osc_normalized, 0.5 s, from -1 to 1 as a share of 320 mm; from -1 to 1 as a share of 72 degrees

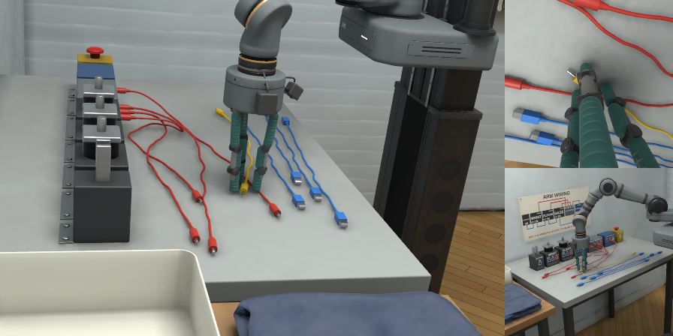R 471 408 18, 1 0 -100, 91 -41 1, 32. Base. Camera 756 1503 495, -24 -90 -37, -97 22 10

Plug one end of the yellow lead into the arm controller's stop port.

[0.001, 0.004, 0.000, 0.000, 0.000, 0.000, 0.79, 0.000, 0.000, 0.000]
